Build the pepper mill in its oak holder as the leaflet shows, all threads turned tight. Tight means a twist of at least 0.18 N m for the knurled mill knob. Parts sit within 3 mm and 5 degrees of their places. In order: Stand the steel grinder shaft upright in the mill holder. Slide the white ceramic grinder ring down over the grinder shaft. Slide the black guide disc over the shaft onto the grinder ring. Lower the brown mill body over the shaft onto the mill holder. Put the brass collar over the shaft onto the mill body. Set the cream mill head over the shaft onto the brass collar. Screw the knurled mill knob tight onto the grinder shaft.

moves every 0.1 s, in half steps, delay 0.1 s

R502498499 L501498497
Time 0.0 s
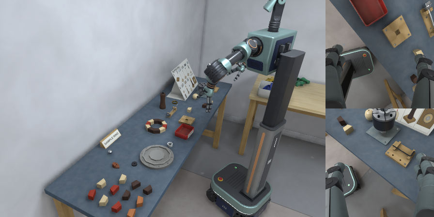C530 R662715772427566484477498597126t500425646i512574647m488574647e745664714 L570707618476597508460483590126t500575645i512426647m488426647e567617544

hold
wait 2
L502498499
hold
hold
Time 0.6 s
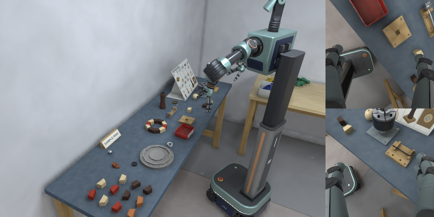C530 R662715772427566484477498597126t500425646i512574647m488574647e745664714 L570707618477597508460483590126t500575645i512426647m488426647e566616544

hold
hold
R499496498503498501500 L497500499501496502500t500499500i500501500m500501500
R491486495514488498500 L483502501505482502500t500491500i500509500m500509500
R482474490527476497500 L467506504512464503500t500488500i500512500m500512500
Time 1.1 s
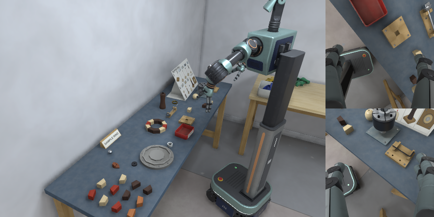C530 R662715772427566484475496597126t500425646i512574647m488574647e745664714 L569708619476597508457482588126t500574646i512427647m488427647e568618543

R480464494538468492500 L461508507516450502500t500489500i500511500m500511500
R481456497547464487500 L465510509520440500500t500491500i500511500m500511500
R487446499550462484500 L473512508523436496500t500493500i500511500m500511500
R489438500552462483500 L482512508524436496500t500494500i500511500m500511500
R489434500550466484500 L487512510524440494500t500494500i500511500m500511500
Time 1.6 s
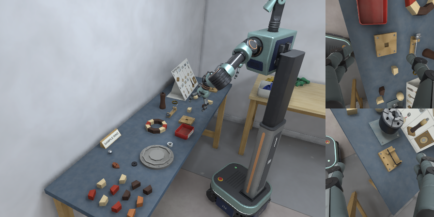C530 R657704772440579492444466576126t500425646i512574647m488574647e744664715 L560711621472595511420470552096t500558646i512445647m488445647e573625541

R487426499550466484500 L489514514523440492500t500494500i500511497m500511497
R486422498548464485500 L485514516523440492500t500493499i500511493m500511493
R485418496551462486500 L484516518525438491500t500492499i500512487m500512487
R486416493549464487500 L482516519525440491500t500491497i500512486m500512486
R488414492551464488500 L479516522525438491500t500491494i500511490m500511490
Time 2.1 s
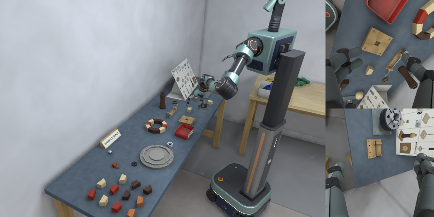C530 R654684772451586513419450531126t500425646i512574647m488574647e739664718 L556715626472595516404473492068t500548645i512464638m488464638e584639541

R490416493550464488500 L476518524523440492500t500491491i500511495m500511495
R489416494549462487500 L473520528523440492500t500489488i500510499m500510499
R490420492549462487500 L470520531523440492500t500489489i500511500m500511500
R490422492551464486500 L467520535522438490500t500491493i500505500m500505500
R490428493549464487500 L466522535522438490500t500493497i500505500m500505500
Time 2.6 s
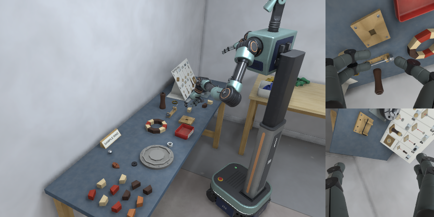C530 R650661771453581537412459478126t500425646i512574647m488574647e731666720 L548721634470594519424489437035t500532631i512479631m488479631e594656548

R489434496546466486500 L463524539522438490500t500494500
R497446497538474487500 L464522541519438489500t500495500i500502500m500502500
R501458497529484491500 L463520543519438489500t500493500
R504476498516492497500 L464518542519438489500t500494500
R504490498 L466518542518438487500t500497500
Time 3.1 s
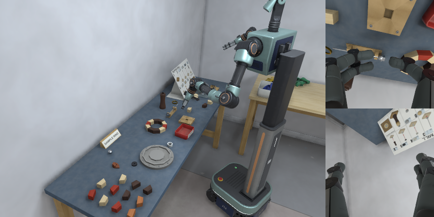C530 R648646771451570552417482447126t500425646i512574647m488574647e722667720 L537727646469593519472510404023t500523630i512482631m488482631e599670566

L466516542518438487500t500498499i500503499m500503499
L465516540517438488500t500498500i500501500m500501500
L464514536517436488500t500497499i500502499m500502499
L466514531517436488500t500499500i500499500m500499500
L468514526517436488500
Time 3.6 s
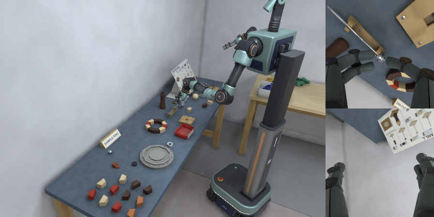C530 R648646771451570552418483446126t500425646i512574647m488574647e722667720 L528732657470594515533525409018t500518629i512484630m488484630e596675585

L469514523517438490500
L471516522517438490500
L477518521517442488500
L487520524513454490500
L496518526510468493500
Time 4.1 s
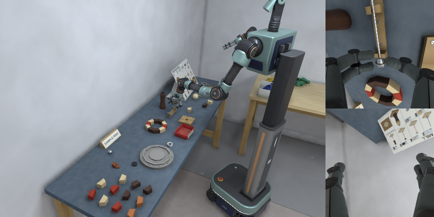C530 R648646771451570552418482446126t500425646i512574647m488574647e722667720 L520738663473595513578530445019t500519629i512483630m488483630e591675598

L501510517507482497500
L502502504502494499500
hold
hold
hold
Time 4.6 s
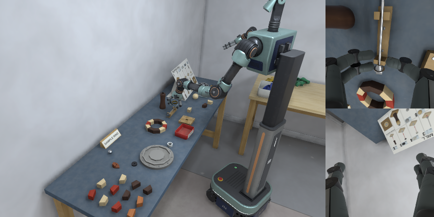C530 R649646771451570552418482446126t500425646i512574647m488574647e723667720 L520740667474596513585529455019t500519629i512483630m488483630e591675602

hold
hold
R504498498 L501496497
hold
hold
hold
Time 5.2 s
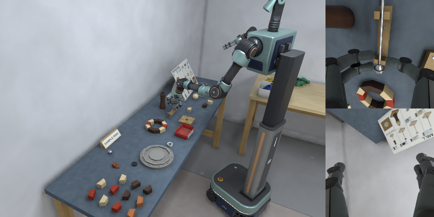C530 R649646771451570552418482446126t500425646i512574647m488574647e723667720 L520740666474596514584529455019t500519629i512483630m488483630e591675602

hold
L495522502
L489546505
L488552508
L487544506
L491532504
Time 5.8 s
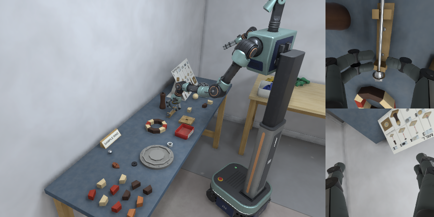C530 R649646771451570552418482446126t500425646i512574647m488574647e723667720 L518748668474596513585529455019t500519629i512483630m488483630e589674607

L496520502
L500508500
hold
hold
Lt500495500i500505500m500505500
